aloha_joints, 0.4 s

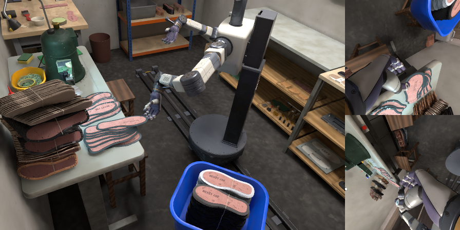R joints 43 39 -38 105 -71 61 -55, 519 -25 929, -3 95 31, 11 31 -94, 47, tips 15 16 124, 21 78 125, 4 77 125, -12 78 122, -27 80 110. L joints 79 92 -111 125 -146 100 114, 301 596 770, 18 98 -8, 30 3 95, 39, tips 15 -19 125, 21 -74 125, 4 -74 125, -13 -75 122, -28 -76 109. Torso joints 535. Base. Camera -250 1540 1706, 30 -70 -65, -90 -44 6
[1.373, 1.604, -1.933, 2.190, -2.544, 1.747, 1.993, 0.41, 0.015, -0.019, 0.125, 0.021, -0.074, 0.125, 0.004, -0.074, 0.125, -0.013, -0.075, 0.122, -0.028, -0.076, 0.109, 0.755, 0.686, -0.659, 1.829, -1.240, 1.061, -0.960, 0.49, 0.015, 0.016, 0.124, 0.021, 0.078, 0.125, 0.004, 0.077, 0.125, -0.012, 0.078, 0.122, -0.027, 0.080, 0.110, 0.535, 0.000, 0.000, 0.000]

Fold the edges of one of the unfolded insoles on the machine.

[1.356, 1.598, -1.943, 2.168, -2.595, 1.755, 2.107, 0.41, 0.015, -0.020, 0.125, 0.021, -0.074, 0.125, 0.004, -0.074, 0.125, -0.013, -0.075, 0.122, -0.028, -0.076, 0.109, 0.755, 0.686, -0.659, 1.829, -1.241, 1.061, -0.960, 0.49, 0.015, 0.016, 0.124, 0.021, 0.078, 0.125, 0.004, 0.078, 0.125, -0.012, 0.078, 0.122, -0.027, 0.080, 0.109, 0.535, 0.000, 0.000, 0.000]
